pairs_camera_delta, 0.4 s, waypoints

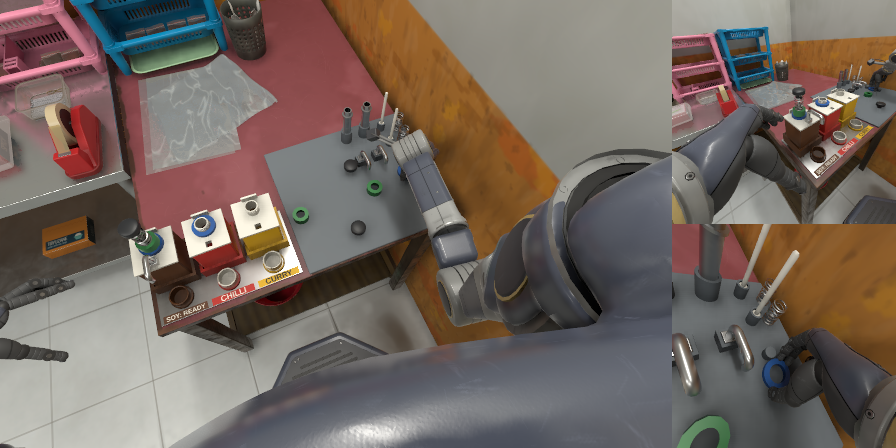R 200 -155 897, 0 43 90, 50 -78 37, 41, tips 15 12 125, 24 68 126, 7 68 126, -10 40 63, -21 39 57. L -464 163 555, 55 11 83, 8 98 -18, 96, tips 15 12 123, 21 -106 124, 4 -106 125, -13 -107 122, -28 -104 102. Base. Head -22 64. Camera 763, 0 -44 -90

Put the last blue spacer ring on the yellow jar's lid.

R: position x=-4 y=-16 z=-39 rotation rx=+0.0 ry=-0.6 rz=-1.4 grip=-15 thumb thumb_x=+0 thumb_y=+7 thumb_z=-1 index index_x=-1 index_y=-6 index_z=-1 middle middle_x=+0 middle_y=-4 middle_z=-1 ring ring_x=+0 ring_y=+1 ring_z=-4 little little_x=+0 little_y=+1 little_z=-2 | L: position x=+0 y=+0 z=+0 | base forward=+0 left=+0 turn_left=+0.0
